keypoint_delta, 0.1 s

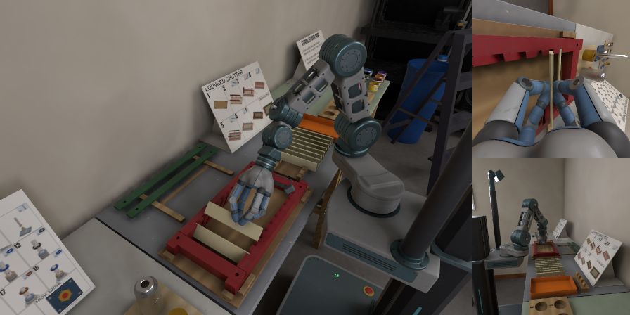R 17 619 548, -40 69 -60, -86 -51 -1, 7, tips 0 -12 156, 13 0 156, 0 13 156, -12 0 156. Base. Camera 696, 0 59 81, 100 -1 0

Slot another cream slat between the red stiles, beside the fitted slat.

R498504496494497500506504500t500520488i467501475m501466474r533501476 B500500500
